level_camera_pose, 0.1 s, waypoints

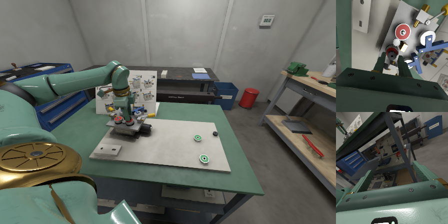R 335 659 -91, -22 7 97, 94 26 19, 110. L -197 344 441, 0 100 1, 0 -1 100, 33. Base. Head 40 36. Camera 1325, 0 59 81, 100 0 0
R584665227478507597594526519110 L451586360500600501500499600033 B500500500 E500500

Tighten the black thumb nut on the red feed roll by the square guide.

R584665227478507597595526519110 L451586360500600501450500587033 E496501
